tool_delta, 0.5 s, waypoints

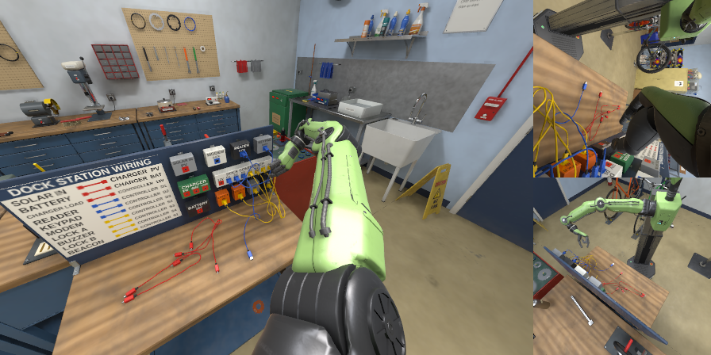R 23 407 614, -70 68 23, -21 12 -97, 16, tips 15 25 125, 15 69 126, 7 43 74, -10 40 66. Base. Head -60 36. Camera 719, 0 58 81, 100 0 0

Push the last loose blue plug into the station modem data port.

R523525493493535550499t500500500i500500500m500500500r500500500 B500500501
